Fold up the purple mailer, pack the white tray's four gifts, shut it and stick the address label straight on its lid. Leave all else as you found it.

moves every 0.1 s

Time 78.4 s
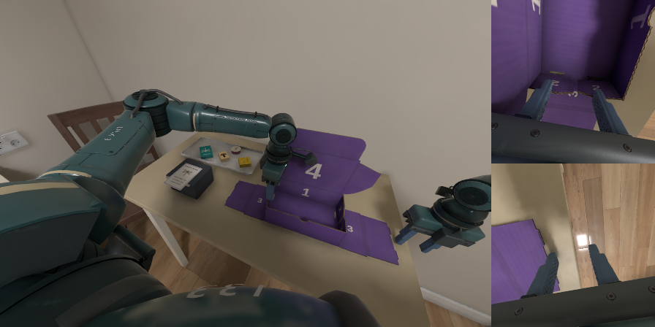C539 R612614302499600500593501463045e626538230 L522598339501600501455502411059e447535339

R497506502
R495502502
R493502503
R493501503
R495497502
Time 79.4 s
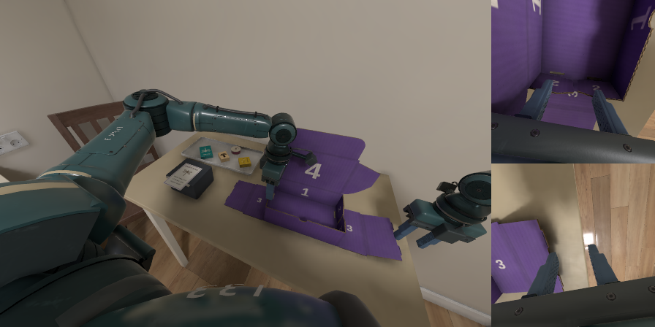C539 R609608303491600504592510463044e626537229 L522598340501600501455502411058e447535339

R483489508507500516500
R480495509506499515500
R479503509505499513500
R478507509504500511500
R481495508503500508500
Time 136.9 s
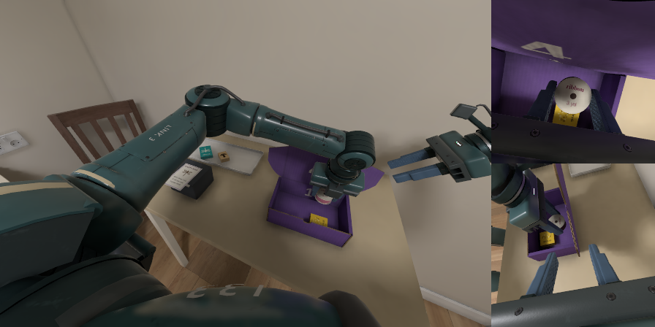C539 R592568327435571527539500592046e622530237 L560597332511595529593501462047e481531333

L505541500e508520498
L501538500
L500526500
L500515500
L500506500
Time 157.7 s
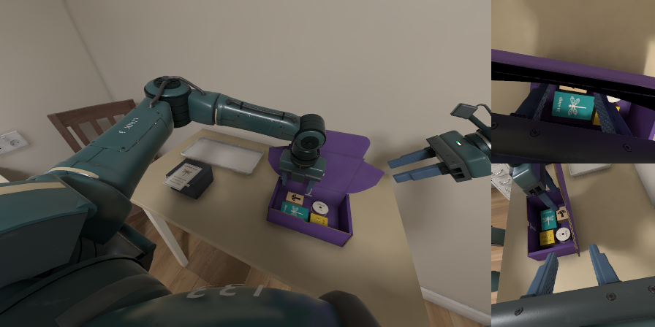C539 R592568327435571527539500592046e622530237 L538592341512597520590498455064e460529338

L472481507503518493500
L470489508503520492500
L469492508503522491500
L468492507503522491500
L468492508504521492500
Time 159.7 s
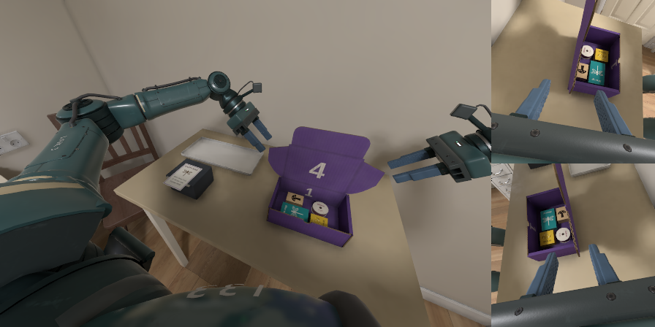C539 R592568327435571527539500592046e623530237 L516567360566571473462500408064e419537332

hold
hold
R495506503500500500484 L505506498500500500466e501498500
R489512506 L511512496
R484518508 L516518493
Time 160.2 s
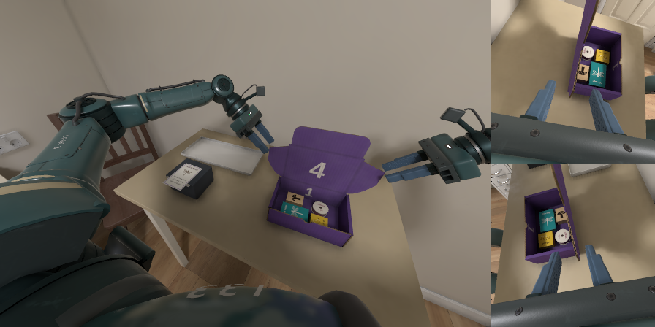C539 R589571329435571527539500592032e622531238 L519570359566571473462501408046e420537333

R482520509500499500500 L518521492
R483518509 L517519492
R488514508 L513514494
R493508504 L507508496
hold
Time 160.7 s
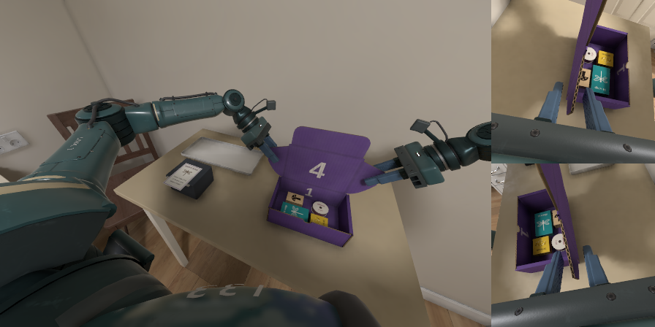C539 R583578332435571527538500593030e620535242 L526578356566571473462501408030e424540334

L500500500
hold
R501500500500500500470 L500500500500500500470
hold
R500500500
hold
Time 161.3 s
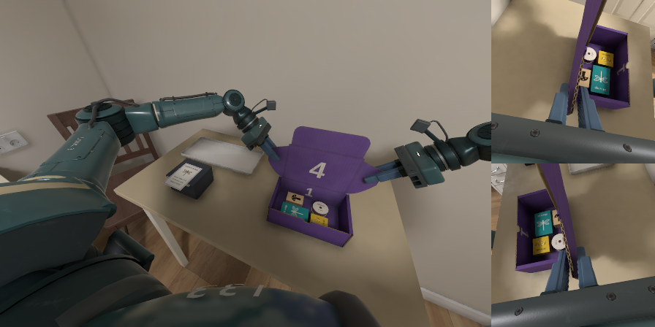C539 R583578332435571527538500593008e620535242 L526578356566571474462501408010e424540334

hold
hold
Re500497499 L500500500500499500500
R499500499500505500500 L500500499500494500500
R499500498500511500500 L499499498500488500500
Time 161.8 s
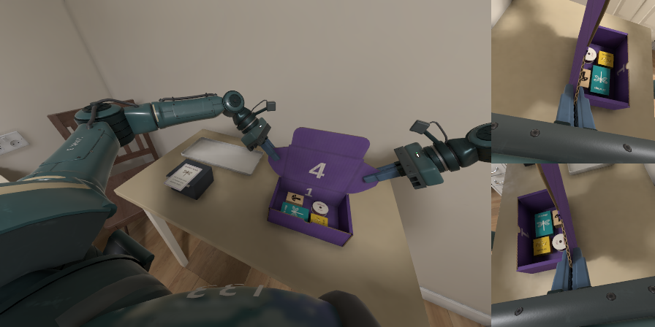C539 R583579332435571528540500592002e621535241 L526578355566571476465500406002e423540334

R498500496500517500500 L499500496500483500500
R497500496500521500500e509488476 L499500496500479500500
R497500496500523500500e507484477 L499500495500478500500e485489493
R497500497500523500500e504481482 L500500495499477500500
R497500497500523500500 L501500495499477501500
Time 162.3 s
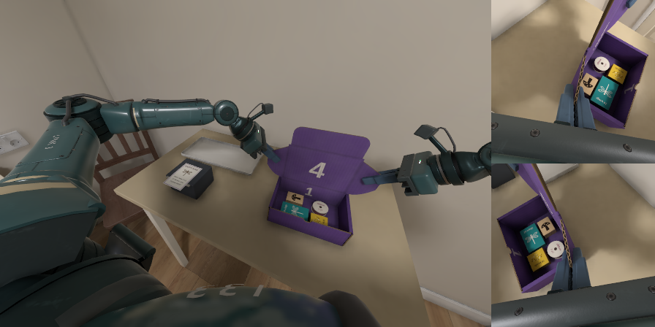C539 R581579330450571550571499570002e625528230 L526578354571570502502501400002e415535330

R496500497499523500500 L501500494499478501500
R496500498499522500500 L501500494499478501500
R495500499500521500500e491470502 L501500495499479501500
R495500499500520500500e491476504 L502501496499480501500
R495500499499519500500e494487505 L502501497499481501500
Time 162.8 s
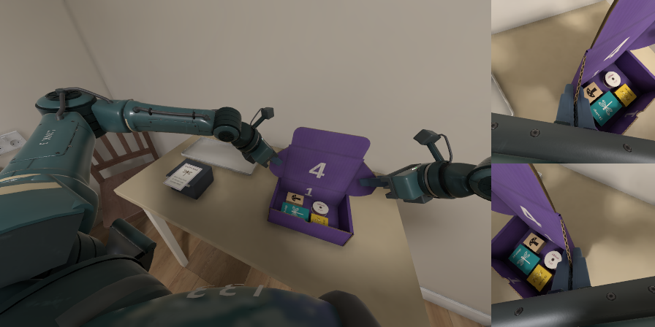C539 R580579329474571566593500537002e622514228 L526578351565570530541501409002e416532330

R495500499499519500500e498500506 L503501497499480501500
R495500500500521500500e500508509 L504501497499479501500
R496500501500521500500 L504501497499479501500
R496500502500518500500 L503501497499482501500
hold
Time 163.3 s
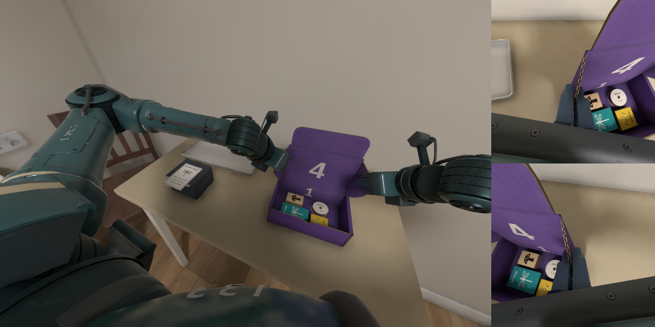C539 R577579328499571570600500502002e621515233 L527577349550570551571500429002e426532335

R501500501500496500500 L500501501499504501500
R503500501500485500500 L499501503499515500500
R504501501500480500500 L498501503500520500500
R504501501501479500500 L497501503500521500500
R504501502501480500500 L498501504500520500500
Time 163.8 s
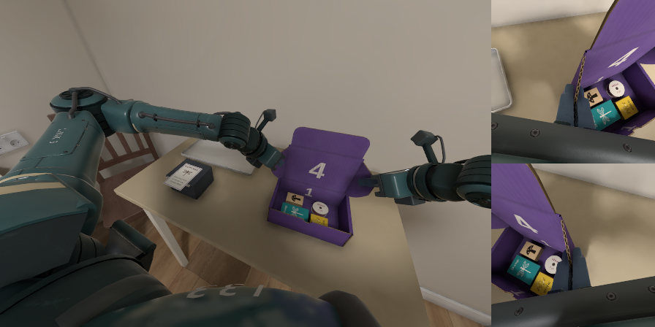C539 R579579328482571568597500526002e622514228 L526577350561570537552501414002e418533332

R504501503500482500500e506515496 L499501504500518500500
R503501502501489500500e506517497 L499501503500511500500
R501501501501495500500 L500501501500504500500
hold
hold
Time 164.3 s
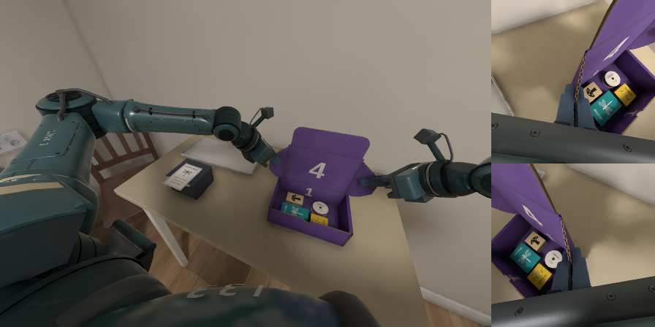C539 R580579329470571564590500543002e624519227 L526578351566570526536501407002e415533330

R500500501500500500540 L500500500499500501540
R500500501500500500540 L500500500499500501540
R500500501500501500539 L501500501500500500540
hold
hold
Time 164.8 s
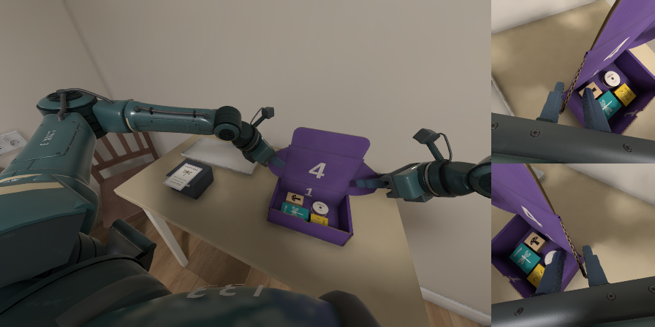C539 R580579329470571564591500542033e624519227 L526578351566570525536500407032e415533330

hold
hold
hold
L499500500
R502493495 L495493498
R505485490 L490485496
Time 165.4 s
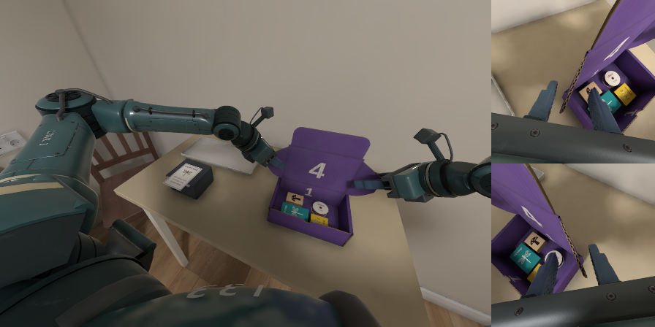C539 R580578328470571564591500542046e624519226 L525577351566571525536500407046e414532329

R508476486501497500500 L485476496500502500500
R511472486501494500500 L483472498500505500500e483492488
R514479494500488501500 L487479505500512499500e485497490
R516491505501481501500 L493491514500520498500e493503496
R516500512501476502500 L497499521500524497500
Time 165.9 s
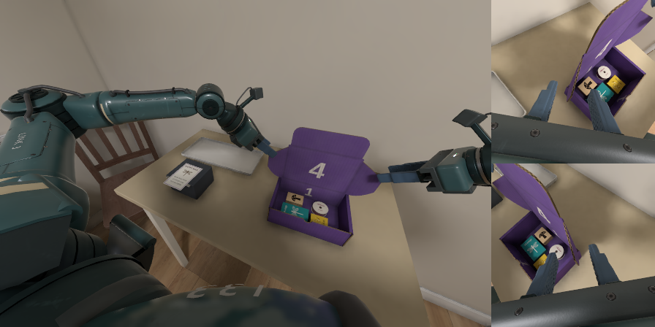C539 R586567325459570559582500557046e627523220 L518566353570570513519500402046e408531325

R515502513502474502500 L498500521500525496500
R515501512503475502500 L498501520500525497500
R515501512503475502500 L498502519501525497500
R512506512502477502500 L500506516501523496500
R508513511502479502500 L502511513500521497500
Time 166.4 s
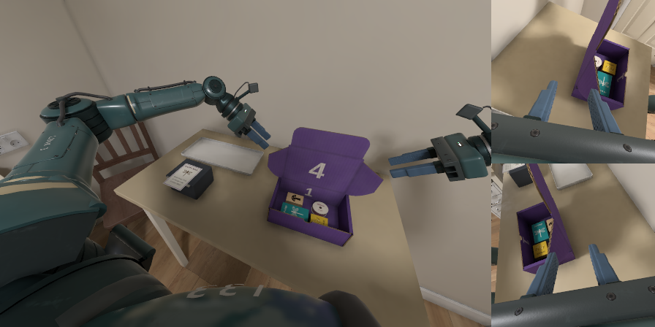C539 R594568331433565536548501588046e623534236 L517567363573565480474500403046e416536331

R499521508501486501500e487511527 L506520505500514498500
R490527505e494510511 L511527496
R485520498e502507497 L509521488
R485509491e506502488 L506509483e498502500
R485500490e507497487 L505500481e492496498
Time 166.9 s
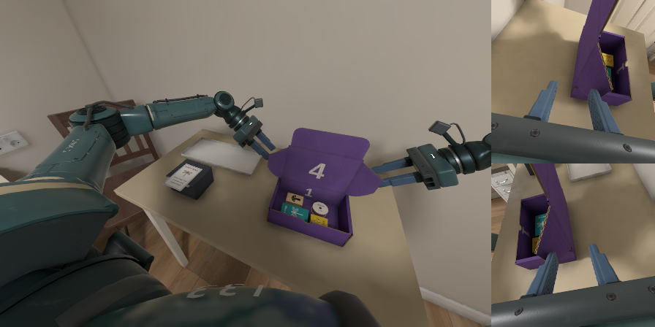C539 R589578332429564528537500593045e621538241 L521577360571564471462500407046e421541333

R483500491 L506499481
R481499495 L509499483
R480500497 L512500484
R480500501 L516500487
R480500505 L518500490
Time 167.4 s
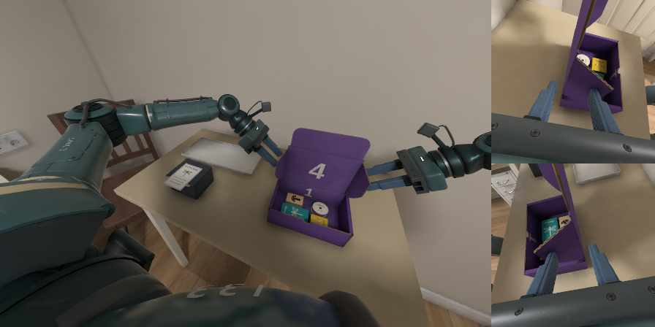C539 R579577329429564528537500593046e622537239 L527576351571564471462500407046e421539333

R483501507 L517500493
R487501507 L514501496
R493500505 L509500498
hold
hold
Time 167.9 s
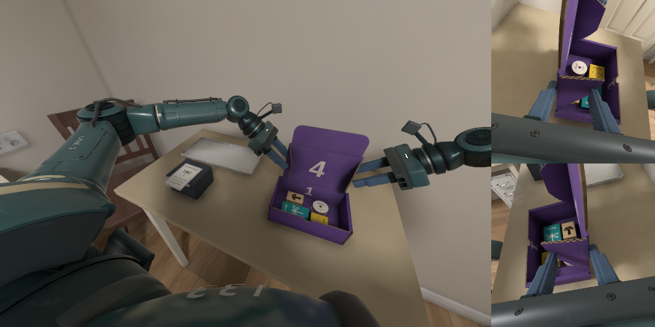C539 R574578332429564528537500593046e621538242 L532577349571564471462500407046e425539334

R499500500 L500500500
Re500497499 L500500501500500500460
L504500502500500500460
L509500504500500500460
L512501505500499500466
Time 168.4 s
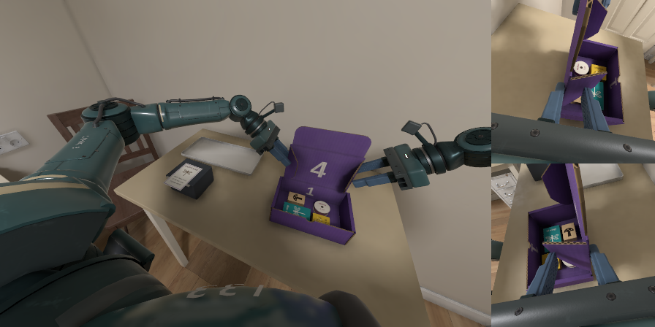C539 R574577332429564528537500593046e621537241 L534576350571564471462500407021e426540335

L513501505
L509500504e508497503
L504500501
R499500505
R497500511
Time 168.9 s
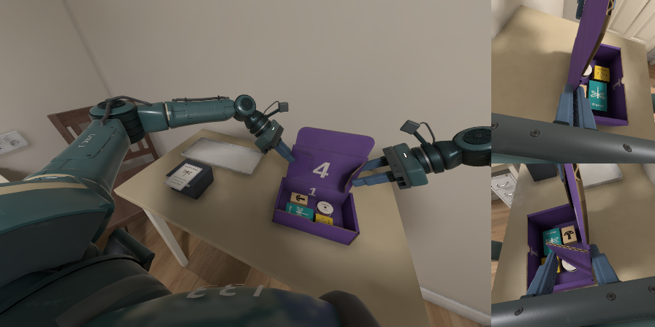C539 R573577333429564528537500593046e621537242 L537577352571564472463500407004e430539336

R497500510501499500500
R499500505
hold
hold
R502501503500499500460
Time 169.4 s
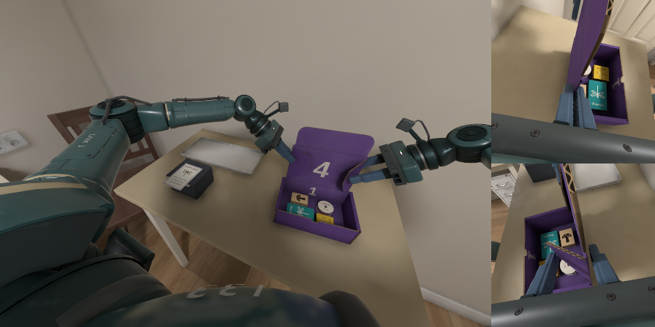C539 R573577335429564528536500593046e619537245 L537577352571564472463500407004e430539336

R504501505500498500460
R505500507500497500460
R504500506500497500490
R503500504500498500490
R501500501500500500490
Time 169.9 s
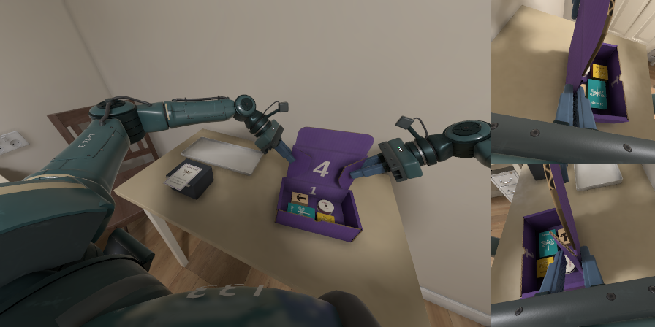C539 R575578338427564524532500595018e616538249 L537577352571564472463500407004e430539336

R500500500500500500478
hold
hold
hold
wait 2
R500500502
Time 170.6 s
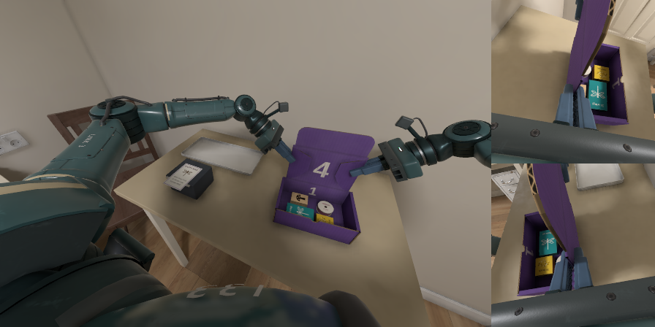C539 R575578338427564524531500595006e616539249 L537577352571564472463500407004e430539336

hold
hold
hold
L500500499500498500540
L499499499500497500500
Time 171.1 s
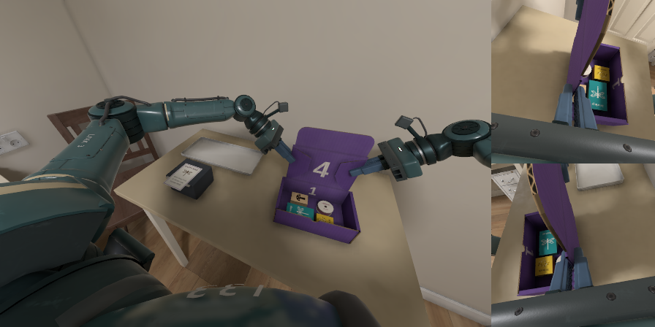C539 R575578338427564524531500595006e616539250 L537577351572564473464501407010e429539336

L492496502500497500500
L483492506500497500500
L477486512501498502500
L478479517503498504500
L493471519507498509500e507475501
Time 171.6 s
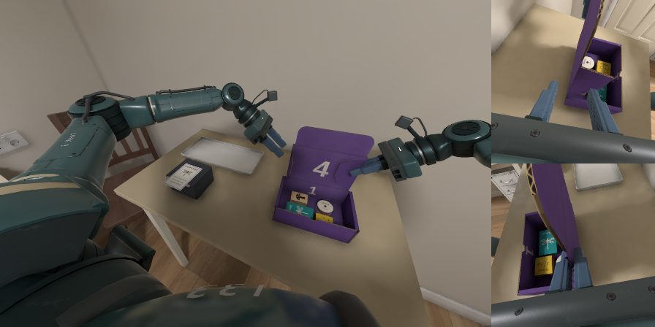C539 R575578338427564524532500595005e616539249 L528569357570568479469502405044e423536334

L509465519511498513500
L518462519513497516500
L520464518514497517500
L526469512515497518500
L533476504515496518500
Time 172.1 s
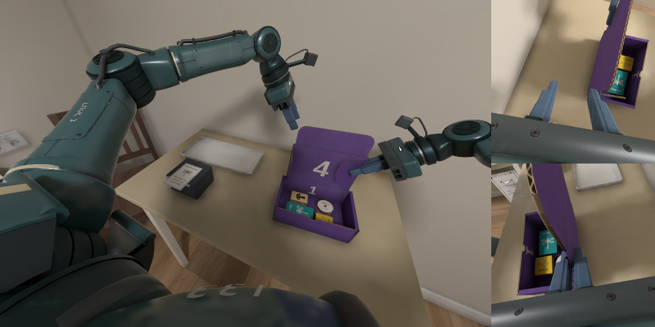C539 R575577338427564524532500595005e616538249 L539551365547588501471517406044e443517336

L538487495515496517500e557466490
L540495488514496516500
L540498484513497516500
L539499484513497515500
L534499486511497513500
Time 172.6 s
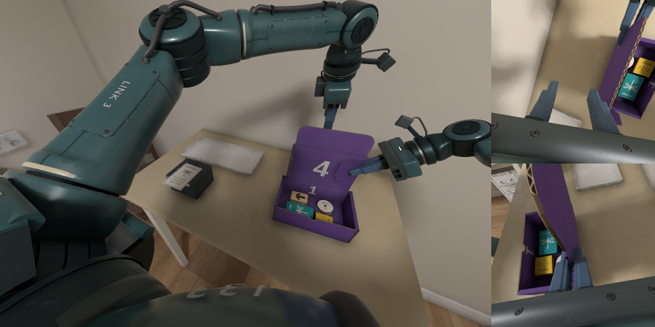C539 R575577338427564524532500595005e616538250 L560548358519595527470531410044e474505328

L526500488509498510500
L513501489505499505500e521495487
L501504487501500502500e502494496
L493506481496500501500e493496502
L491509476492500502500e493499503
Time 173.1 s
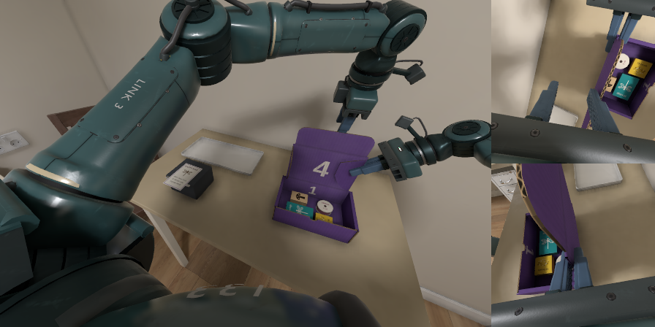C539 R575578338427564524531500595006e616538250 L563549350510595529469531410043e484502322

L492514476490500503500
L493520479488500504500
L495528483486501505500
L497531489485501505500
L499529495487500505500
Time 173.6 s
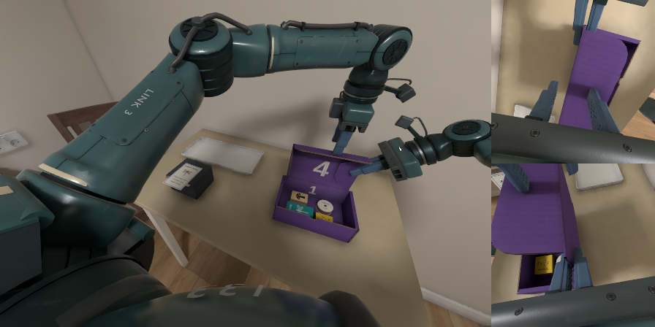C539 R575577338427564524531500595006e616538250 L560559342503600507467507406044e484507325

L500522498490500503500
L501513500495500501500
L501507500
L501504500500500500500
hold
hold
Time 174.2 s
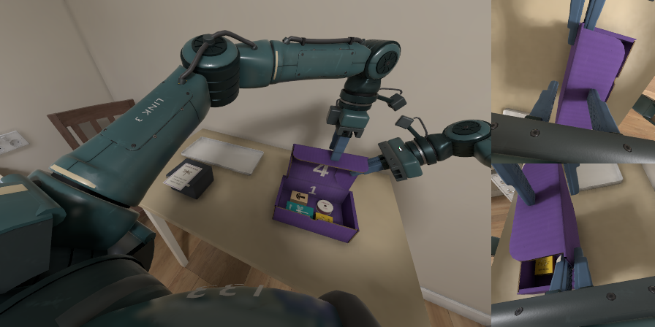C539 R575577338427564524531500595006e616538250 L560563342500600500467500406043e487512326

R504498500500502500524
R510496498500503500500
R519493495500503500500e506493491 Le500501501
R526492493
R528491492
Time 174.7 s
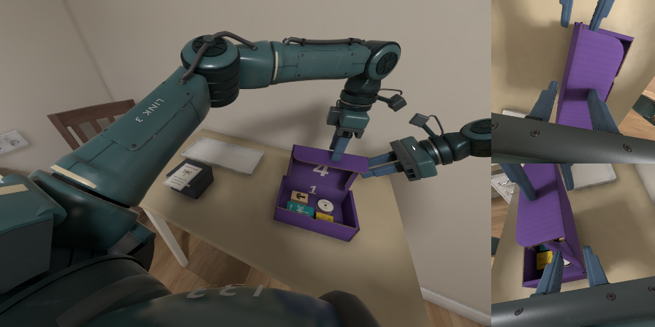C539 R582575336428564527534499594030e618537246 L560563341500600500467500406044e487512326

R527495493 L500503501
R518511504 L498506495500501500500
R509531514500500501500 L496509489500502500500
R503541520 L494512485500502500500e491497503
R503542520500500502500 L493514484
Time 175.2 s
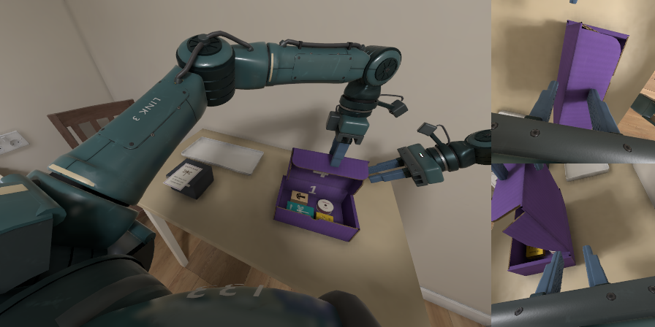C539 R590584340427563527534500594030e615543251 L559566337500600500465500406044e484512327

R499540519 L493516484
R493538517 L493517485
R484532514 L493519485499500500500
R477526511501500500500 L494519487
R477519508 L495518490499500501500
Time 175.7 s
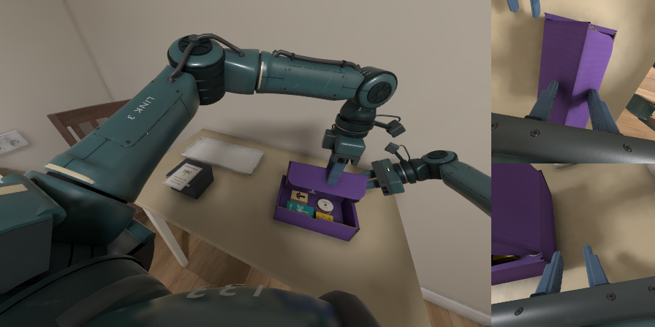C539 R585601348426562527534500594030e604554262 L555573328500600499465499406044e481513329

R481514505 L497515493
R489507502 L498510497
hold
hold
hold
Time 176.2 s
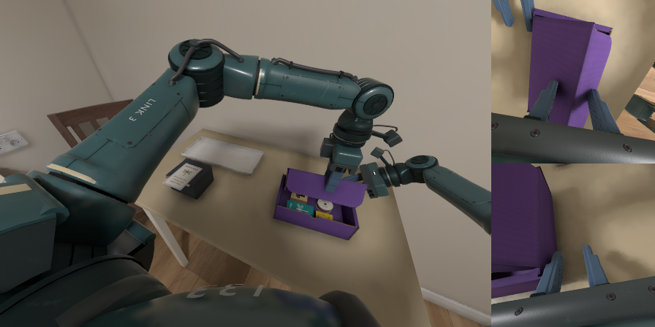C539 R579605349426562527534499594030e603556262 L554576326500600499466499406045e480514330

R500500499 L500503501500500500490
R499500498 L500503501500500500490
L500504502502500499500
R500500499 L500506502505499498500e499495499
L499509500507499498500e498492498
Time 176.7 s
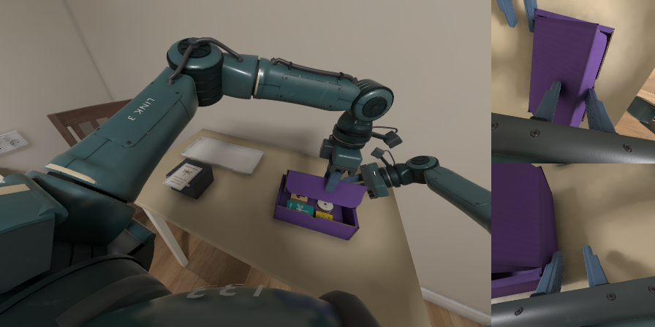C539 R579605348426562527534499594029e604556261 L555577326501600502466503406036e480513329

L499508500505500498500e499496499
L500505501502500499500e499499500
Le500502501
L501502502500500500503
hold
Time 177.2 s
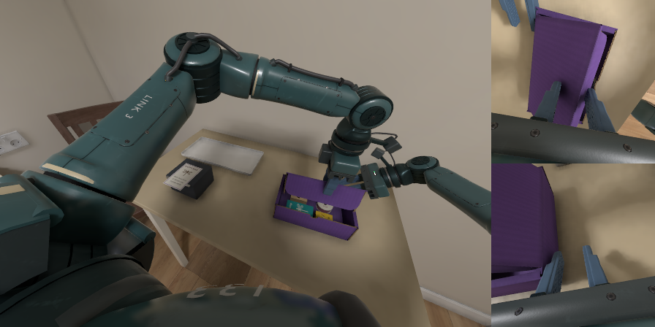C539 R579605348426562527534499594029e604556261 L554579326502600507466507406039e479512329

L500500500
hold
hold
L501502502
hold
hold
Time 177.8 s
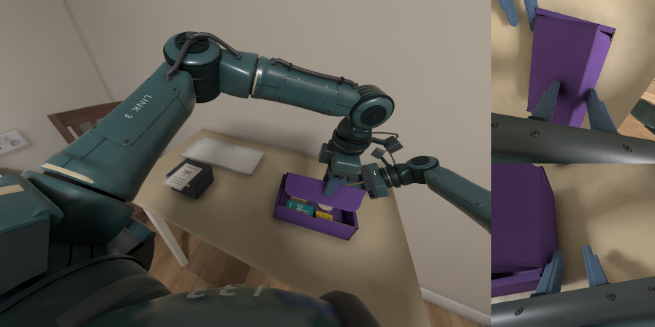C539 R579605348426562527534499594029e604556261 L554578325502600506466507406040e479511329

L501506501503500499500
L501512500508500497500
R501500500500501500500 L500516499513499495497
L498517496516499494500
L497517494517500494500
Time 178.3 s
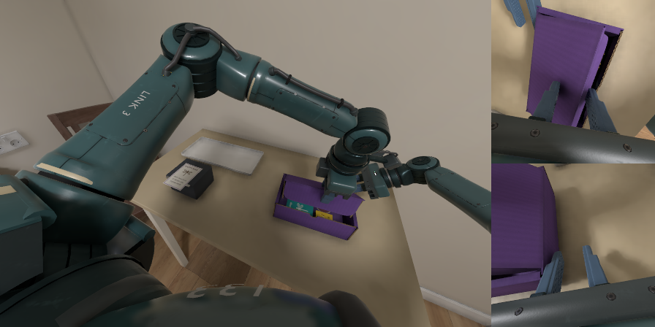C539 R579605348426562528535499594029e604556261 L553584324509596526468527409038e479509328

L498518494516500494496e510489490
L498516495514500495490
L499513497512500496500
L499510498507500497500
hold
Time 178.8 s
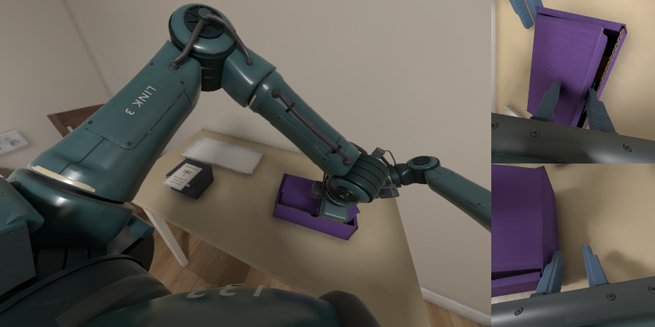C539 R579605348426562528535499594029e604556261 L553590322517587547471550418037e485505323

hold
L500502500498499501515
L500502501495500502500
L500502501491501503500
L501501503487501504500
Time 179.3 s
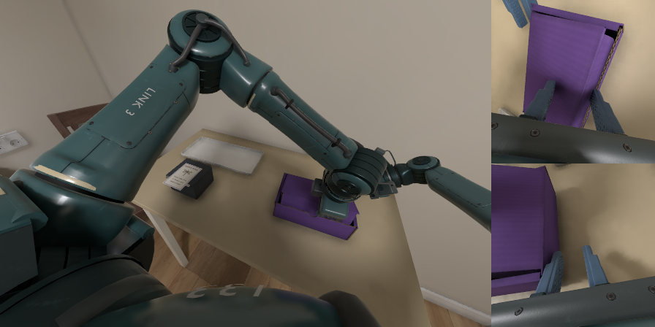C539 R579605348426562528535500594030e604556261 L553591322514591539468541415051e483506324

L501502501485502505500
L500503499484502505500
L499505498484501506500
L499508498484500507500
L499510498484500506500
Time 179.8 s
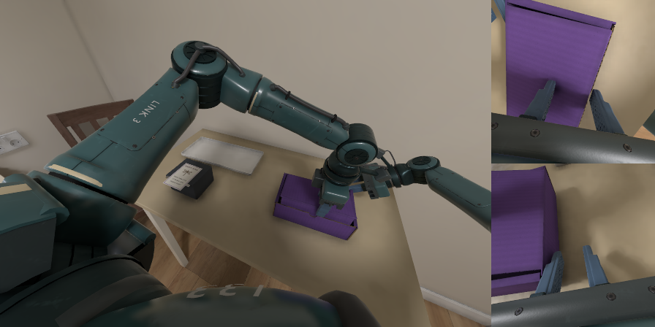C539 R579605348426562528535499594030e605556261 L552593321504599511464512407051e480514330

L499512498486500505500e503518505
L499512498488500504500e504515503
L500510499493500503500
L500507499
L500505499
